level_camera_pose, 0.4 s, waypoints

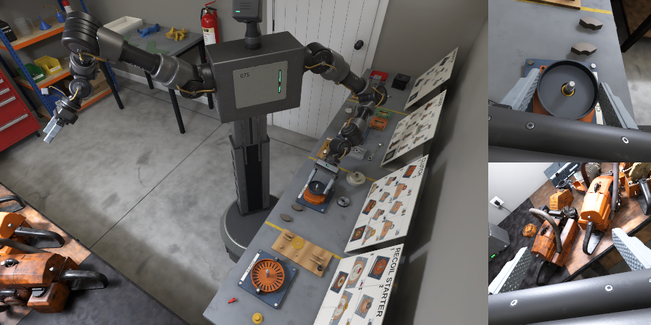R -761 633 820, -61 51 -61, -56 26 78, 110. L 271 1028 847, -51 65 -56, -74 0 67, 78. Base. Camera 1100, -4 71 71, 100 6 0
R310658455439551439444526578110 L568757462449565444426500567078 B500500500

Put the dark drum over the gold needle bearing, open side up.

L568756462449565444426500567068
